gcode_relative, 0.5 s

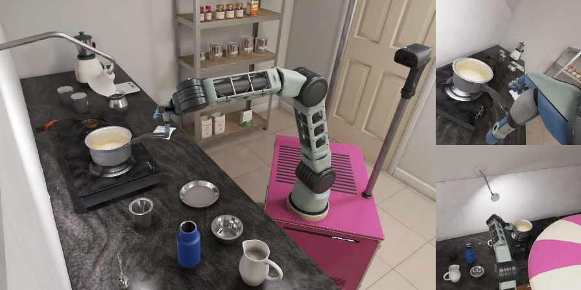R 550 -649 320, 0 -29 -96, -74 -65 19, 81, tips 13 -10 103, 18 89 104, 3 90 105, -11 90 102, -24 88 86. Camera 1403 -271 859, -81 -17 -56, -23 97 3

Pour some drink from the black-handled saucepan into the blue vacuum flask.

G91 G1 X-18.9 Y-33.0 Z-13.6 A-2.7 B4.9 C-11.7 S80.6
